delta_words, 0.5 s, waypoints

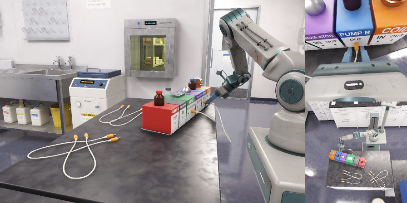R 323 291 1198, -62 71 34, 49 0 87, 26. Base. Camera 1203, 0 24 97, 100 -1 0

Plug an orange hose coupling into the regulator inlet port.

R left 10 up 57 near 72 tipnear 1 cw 8 tipleft 1 B500500500
